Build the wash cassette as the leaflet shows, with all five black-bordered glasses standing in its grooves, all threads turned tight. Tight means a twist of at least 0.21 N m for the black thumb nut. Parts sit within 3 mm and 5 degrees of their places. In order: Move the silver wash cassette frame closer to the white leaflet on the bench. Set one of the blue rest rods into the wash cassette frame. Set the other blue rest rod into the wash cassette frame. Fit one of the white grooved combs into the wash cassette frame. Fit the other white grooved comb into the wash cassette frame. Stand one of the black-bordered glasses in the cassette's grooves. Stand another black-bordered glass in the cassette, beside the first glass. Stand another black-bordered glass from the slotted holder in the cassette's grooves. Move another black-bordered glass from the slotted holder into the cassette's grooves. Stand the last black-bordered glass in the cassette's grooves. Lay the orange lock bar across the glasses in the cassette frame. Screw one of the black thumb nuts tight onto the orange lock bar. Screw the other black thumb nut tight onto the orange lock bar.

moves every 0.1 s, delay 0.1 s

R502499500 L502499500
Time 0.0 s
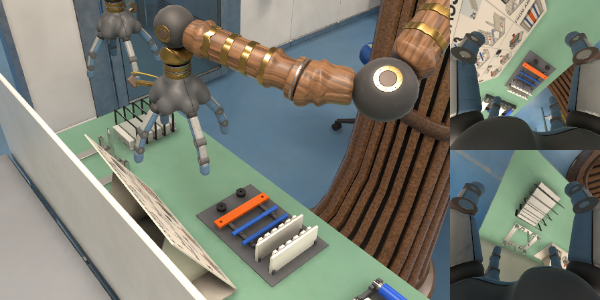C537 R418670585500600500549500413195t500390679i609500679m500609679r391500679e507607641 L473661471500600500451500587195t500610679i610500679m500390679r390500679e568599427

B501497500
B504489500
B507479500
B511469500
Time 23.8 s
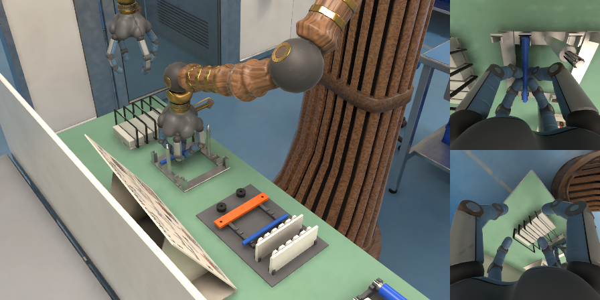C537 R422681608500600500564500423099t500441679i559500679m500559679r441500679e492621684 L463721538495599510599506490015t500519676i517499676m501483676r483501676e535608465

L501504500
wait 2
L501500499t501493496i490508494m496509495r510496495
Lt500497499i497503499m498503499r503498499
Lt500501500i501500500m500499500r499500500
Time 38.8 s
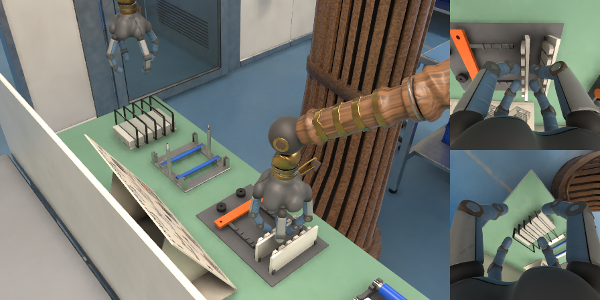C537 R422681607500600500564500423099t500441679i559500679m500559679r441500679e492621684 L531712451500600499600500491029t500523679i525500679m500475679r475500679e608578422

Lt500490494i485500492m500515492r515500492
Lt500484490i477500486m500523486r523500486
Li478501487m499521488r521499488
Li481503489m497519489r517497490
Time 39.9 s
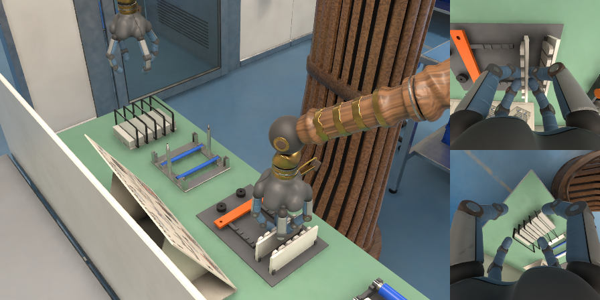C537 R422681607500600500564500423099t500441679i559500679m500559679r441500679e492621684 L531711451500600499600500491018t500519677i519498676m503481676r483503675e608578422

L488470518
L481465526i482508489m494517490r516494491
L478463530
L476463532500501500500
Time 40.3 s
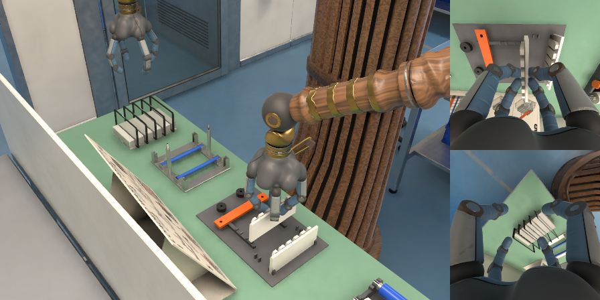C537 R422681607500600500564500423099t500441679i559500679m500559679r441500679e492622684 L526699458500600499600500491018t500519677i519498676m502481676r483503675e605573420

L475463533500502500500i482509489r516493490e469494497
L475465535500505500500e463492497
L475468535500510500500i482510489m494518490r516492490
L475473535501518500500
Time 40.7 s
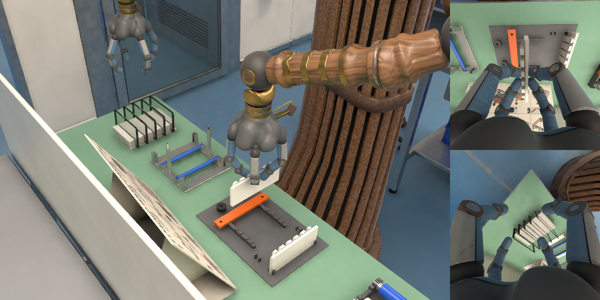C537 R422681607500600500564500423099t500441679i559500679m500559679r441500679e492621684 L514683472500600499599500487018t500519677i519498676m502481676r483502675e593570418

L476479534501525500500
L479488528500530500500t501486492i482511489m493518490
L483495523500532500500e456485505
L485498521500532500500t501486492i482512489r516491490e460486506
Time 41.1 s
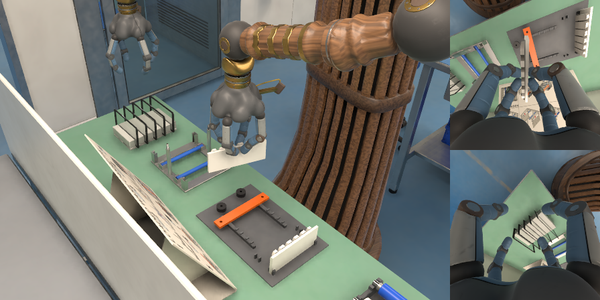C537 R422681608500600500564500423099t500441679i559500679m500559679r441500679e492621684 L504674486500600499589499454018t500519677i519498676m502481676r483502675e573566419

L486499519500532501500e463486507
L487499520501532500500e464487509
L487499519501532500500t501486492i482513489m492517490e464486511
L486499520500532500500
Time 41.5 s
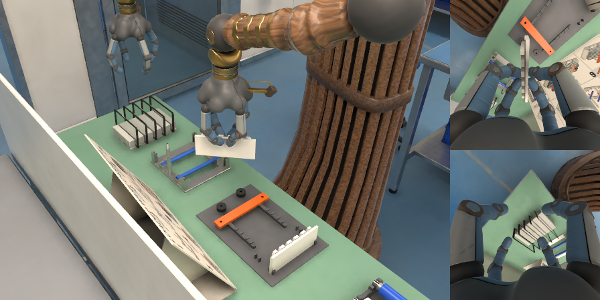C537 R422681608500600500564500423099t500441679i559500679m500559679r441500679e492621684 L497674495500600499556499417018t500520677i519498676m502481676r483502675e556560422

L486499519500532500500
L486498520500532500500
L486499519500531501500t501485491i482514488m491517489r516490490
L487499520501531501500e470488516
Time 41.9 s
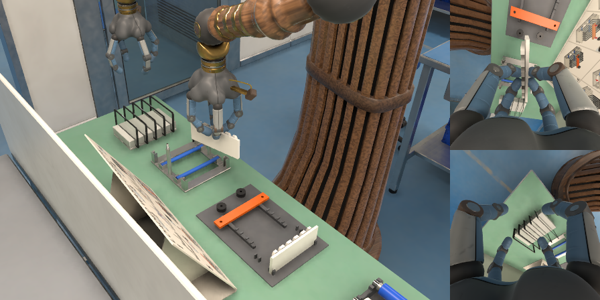C537 R422681608500600500564500423099t500441679i559500679m500559679r441500679e492621684 L491674502500600499516499401019t500520677i519499676m502481676r483502675e541554428

L487499520501532500500e469487518
L486498519500532500500e470488519
L486498519500532500500e472490520
L487499519500532500500e473488520
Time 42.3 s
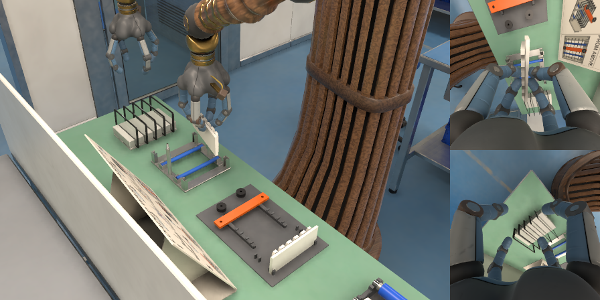C537 R422681608500600500564500423099t500441679i559500679m500559679r441500679e492621684 L483674512500600500462500407018t500520677i519499676m502481676r483502675e527549435

L487499519500532500500t501485491i482514489m490517490r516489490
L487498519500532500500
L486498519500532501500
L486499519501532501500t501485491e479494522
